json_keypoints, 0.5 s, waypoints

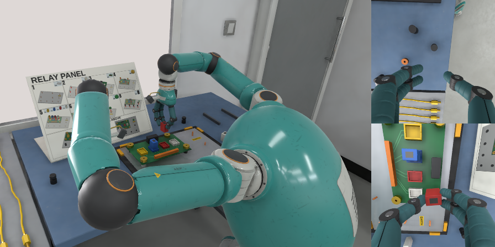R 434 -102 95, 0 0 -100, 91 -42 0, 22, tips 0 -19 145, 12 20 146, -12 20 146. L 420 308 120, 1 0 -100, -85 52 0, 37, tips 0 28 145, 12 -26 146, -12 -26 146. Base. Camera -17 804 623, 33 -82 -46, -91 -41 8
{"right": {"points": [433.7, -101.6, 215.1, 414.6, -93.1, 95.1, 452.9, -110.8, 95.2], "thumb": [0.0, -19.3, 144.6], "index": [11.5, 20.2, 145.7], "middle": [-11.5, 19.8, 146.3]}, "left": {"points": [419.2, 307.9, 239.8, 395.8, 322.9, 119.7, 444.0, 293.3, 120.0], "thumb": [0.0, 27.6, 145.1], "index": [11.5, -26.1, 146.2], "middle": [-11.5, -26.1, 146.5]}, "base": [0.0, 0.0, 0.000]}

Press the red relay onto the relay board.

{"right": {"points": [409.1, -54.2, 200.6, 397.7, -47.1, 80.6, 421.1, -60.8, 80.6], "thumb": [0.0, -3.2, 138.5], "index": [11.5, 7.4, 141.7], "middle": [-11.5, 6.1, 142.0]}, "left": {"points": [419.1, 308.0, 239.7, 395.7, 322.9, 119.6, 444.0, 293.3, 119.9], "thumb": [0.0, 27.0, 145.2], "index": [11.5, -26.5, 146.3], "middle": [-11.5, -26.3, 146.4]}, "base": [0.0, 0.1, 0.000]}
